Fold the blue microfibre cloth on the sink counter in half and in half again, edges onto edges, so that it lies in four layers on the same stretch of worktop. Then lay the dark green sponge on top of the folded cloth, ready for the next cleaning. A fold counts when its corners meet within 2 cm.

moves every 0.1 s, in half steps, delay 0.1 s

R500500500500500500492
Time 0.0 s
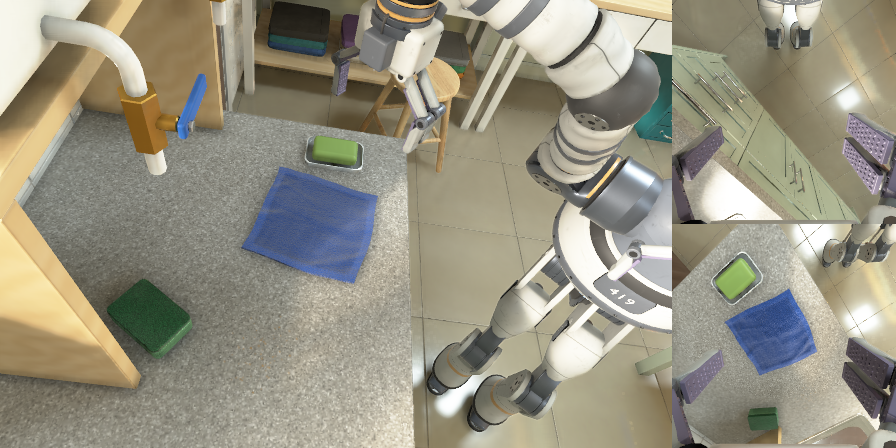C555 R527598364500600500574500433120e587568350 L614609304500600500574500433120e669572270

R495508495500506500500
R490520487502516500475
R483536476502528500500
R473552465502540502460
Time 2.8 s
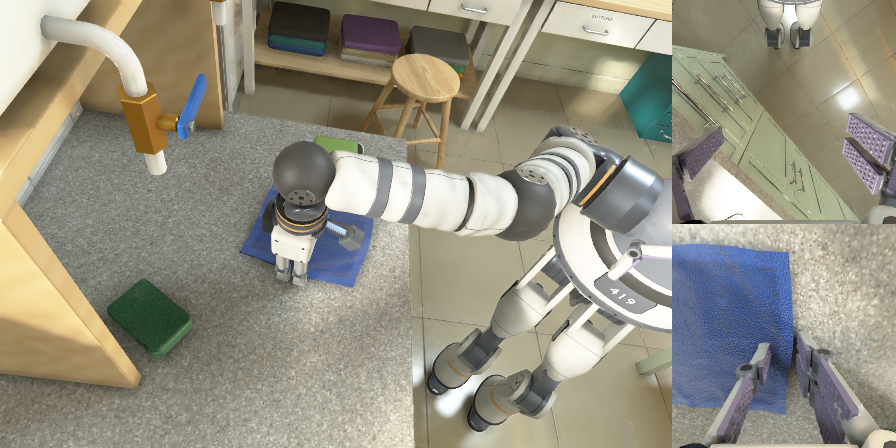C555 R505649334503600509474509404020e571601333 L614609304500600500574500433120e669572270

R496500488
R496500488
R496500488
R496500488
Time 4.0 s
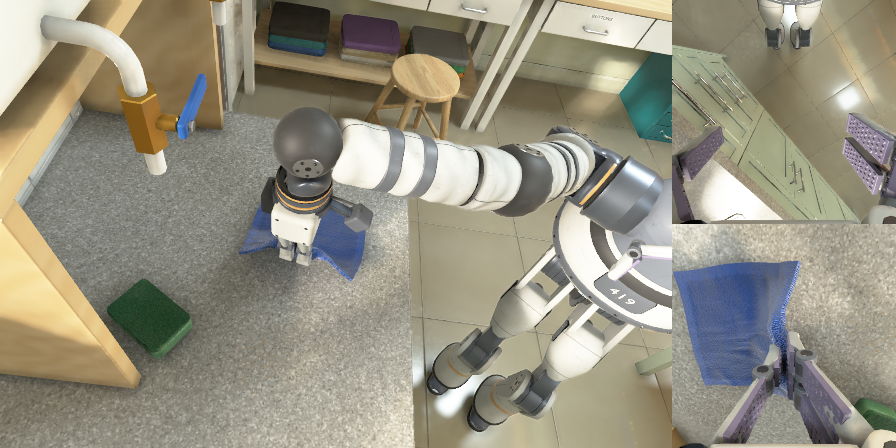C555 R505634335502600508474509404004e568595338 L614609304500600500574500433120e669572270

R514480547
R510490527
hold
R500498502
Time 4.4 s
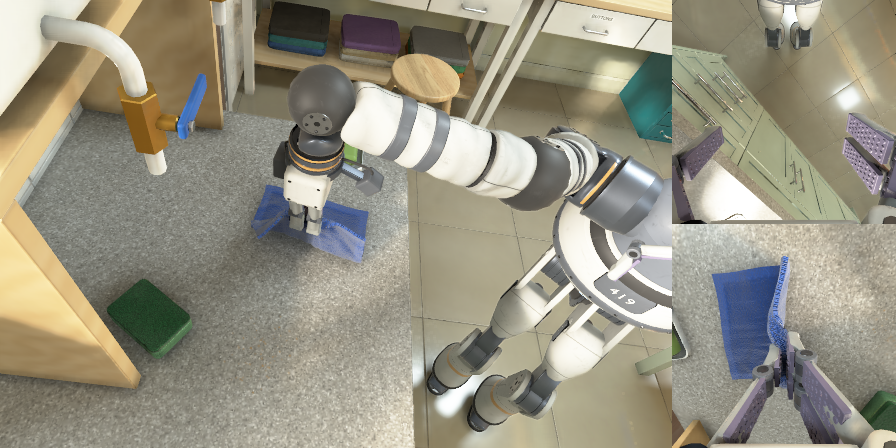C555 R508630343502600509473509404004e571591338 L614609304500600500574500433120e669572270

hold
hold
hold
R501502504498500500500
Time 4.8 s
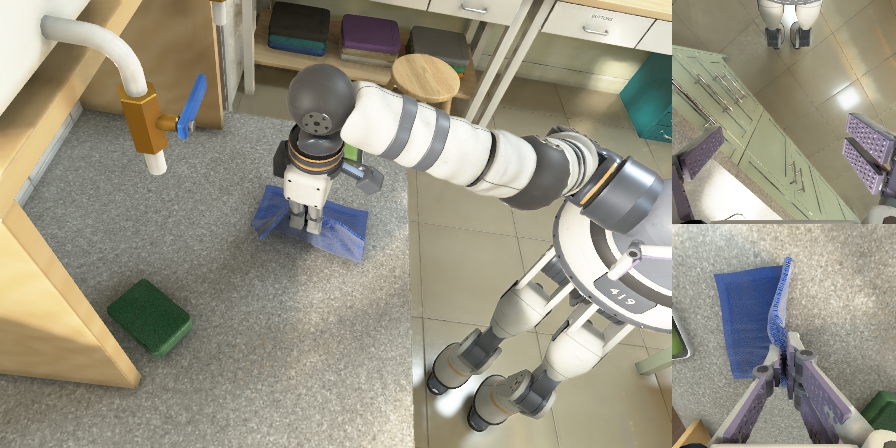C555 R508630344503600509473509404004e571591338 L614609304500600500574500433120e669572270

R501508520496498501500
R503514540494496503500
R506520558490494503500
R507528568490492503500
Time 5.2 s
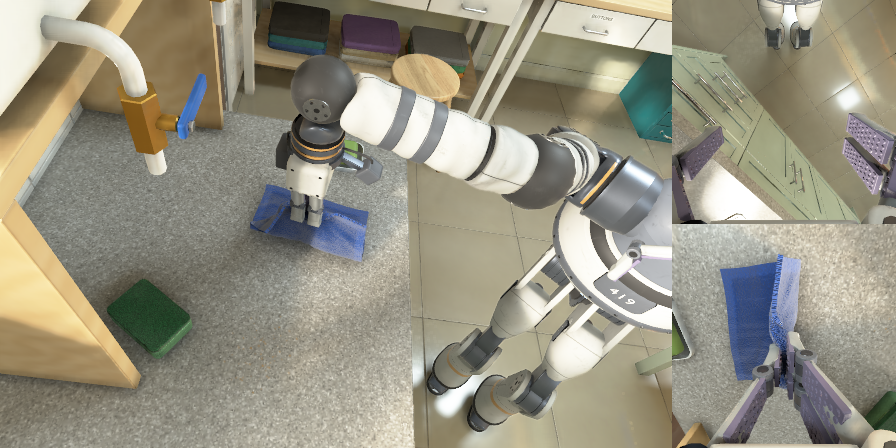C555 R508632350501600505475505403004e572590338 L614609304500600500574500433120e669572270

R506536564492494501500
R507540550496498501500e496506501
R507538535e495512495
R505532526502500500510e495512495
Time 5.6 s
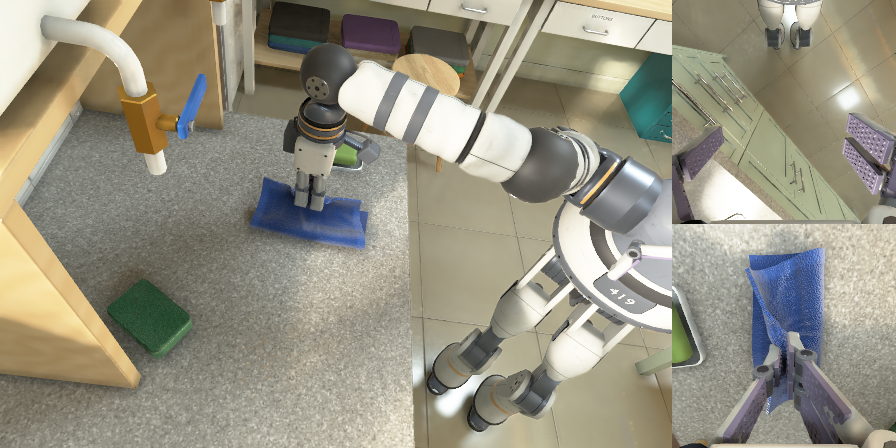C555 R510641362500600499478499402004e573589339 L614609304500600500574500433120e669572270

R502516516
R501508508
hold
hold
